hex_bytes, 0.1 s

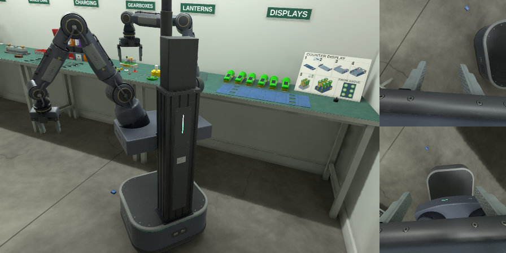R -338 270 1461, 0 100 0, 88 0 48, 110. L -635 542 1030, -5 97 25, 99 0 17, 56. Base. Camera 1266, 2 43 90, 100 -5 0

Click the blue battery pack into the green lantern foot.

7FC80186D8008008000007DD8018648008008007E2800800800
